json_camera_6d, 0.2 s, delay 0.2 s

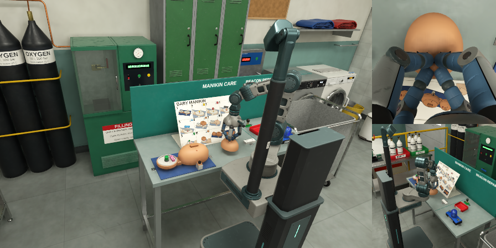R 270 82 1434, -5 88 47, -95 -18 24, 9, tips 0 -14 157, 14 0 157, 0 14 157, -14 0 157. Base. Camera 836, 5 -88 -47
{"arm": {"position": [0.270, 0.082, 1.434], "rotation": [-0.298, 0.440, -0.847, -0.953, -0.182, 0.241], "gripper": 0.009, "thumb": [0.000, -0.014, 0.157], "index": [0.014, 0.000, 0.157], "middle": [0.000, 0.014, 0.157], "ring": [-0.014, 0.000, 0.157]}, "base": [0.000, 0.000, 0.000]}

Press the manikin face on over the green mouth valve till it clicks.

{"arm": {"position": [0.215, 0.018, 1.366], "rotation": [-0.596, 0.354, -0.721, -0.802, -0.311, 0.510], "gripper": 0.000, "thumb": [0.000, 0.005, 0.145], "index": [-0.015, 0.000, 0.138], "middle": [0.000, -0.015, 0.137], "ring": [0.015, 0.000, 0.138]}, "base": [0.000, 0.000, 0.000]}
